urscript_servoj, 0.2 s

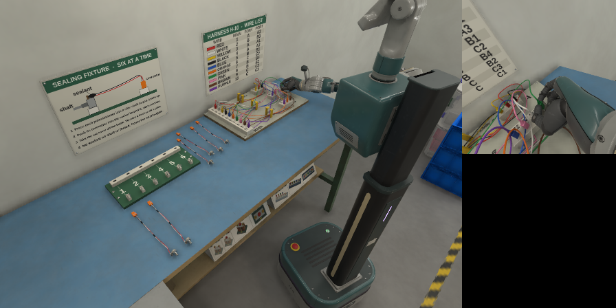R joints 47 42 -61 89 9 -31 127, 705 -106 854, 50 72 -49, 82 -57 1, 0, tips 19 37 106, 20 56 107, 6 46 62, -10 43 55, -22 42 51. Torso joints 642. Base. Camera -473 777 1608, 68 -33 -65, -45 -90 -1
servoj([0.8129, 0.7342, -1.0685, 1.5508, 0.1567, -0.5395, 2.2201])
rq_move(255)
set_thumb([0.019, 0.037, 0.106])
set_index([0.020, 0.056, 0.107])
set_middle([0.006, 0.046, 0.062])
set_ring([-0.010, 0.043, 0.055])
set_little([-0.022, 0.042, 0.051])
set_torso([0.642])
set_base([0.000, 0.000, 0.0000])

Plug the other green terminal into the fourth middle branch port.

servoj([0.8085, 0.7318, -1.0664, 1.5502, 0.1559, -0.5438, 2.2232])
set_thumb([0.020, 0.046, 0.101])
set_index([0.021, 0.047, 0.102])
set_middle([0.006, 0.045, 0.062])
set_little([-0.021, 0.042, 0.051])
set_base([0.000, 0.000, -0.0004])
